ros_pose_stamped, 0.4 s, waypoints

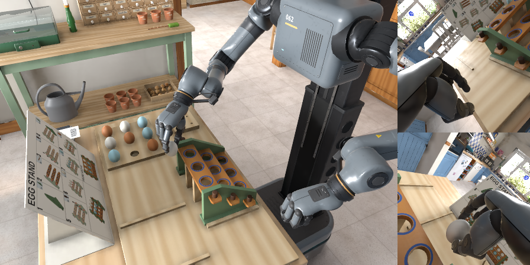R 612 10 188, 23 11 -97, 87 42 25, 23, tips 17 19 123, 26 72 125, 6 45 63, -13 42 57. L 431 389 154, 13 -3 -99, -94 32 -13, 10, tips 17 -27 123, 25 -64 125, 6 -44 75, -13 -40 66. Base. Camera 840 681 812, -34 -69 -63, -89 45 -2
right_pose: {position: {x: 0.6123, y: 0.0095, z: 0.1882}, orientation: {x: 0.527, y: 0.840, z: 0.108, w: 0.068}}
right_gripper: {position: 0.0231}
right_thumb: {thumb_x: 0.0166, thumb_y: 0.0190, thumb_z: 0.1233}
right_index: {index_x: 0.0258, index_y: 0.0722, index_z: 0.1248}
right_middle: {middle_x: 0.0056, middle_y: 0.0449, middle_z: 0.0634}
right_ring: {ring_x: -0.0135, ring_y: 0.0420, ring_z: 0.0570}
left_pose: {position: {x: 0.4313, y: 0.3894, z: 0.1544}, orientation: {x: -0.579, y: 0.813, z: -0.051, w: 0.041}}
left_gripper: {position: 0.0101}
left_thumb: {thumb_x: 0.0174, thumb_y: -0.0274, thumb_z: 0.1234}
left_index: {index_x: 0.0251, index_y: -0.0644, index_z: 0.1247}
left_middle: {middle_x: 0.0056, middle_y: -0.0436, middle_z: 0.0748}
left_ring: {ring_x: -0.0131, ring_y: -0.0400, ring_z: 0.0665}
base: {forward: 0.0000, left: 0.0000, turn_left: 0.000}

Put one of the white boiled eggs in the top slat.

right_pose: {position: {x: 0.5730, y: 0.1028, z: 0.1947}, orientation: {x: 0.526, y: 0.841, z: 0.109, w: 0.068}}
right_gripper: {position: 0.0077}
right_thumb: {thumb_x: 0.0186, thumb_y: 0.0300, thumb_z: 0.1213}
right_index: {index_x: 0.0248, index_y: 0.0621, index_z: 0.1227}
right_middle: {middle_x: 0.0056, middle_y: 0.0450, middle_z: 0.0633}
right_ring: {ring_x: -0.0133, ring_y: 0.0416, ring_z: 0.0573}
left_pose: {position: {x: 0.4311, y: 0.3893, z: 0.1545}, orientation: {x: -0.579, y: 0.813, z: -0.051, w: 0.041}}
left_gripper: {position: 0.0098}
left_thumb: {thumb_x: 0.0176, thumb_y: -0.0271, thumb_z: 0.1234}
left_index: {index_x: 0.0248, index_y: -0.0650, index_z: 0.1247}
left_middle: {middle_x: 0.0056, middle_y: -0.0436, middle_z: 0.0749}
left_ring: {ring_x: -0.0132, ring_y: -0.0400, ring_z: 0.0666}
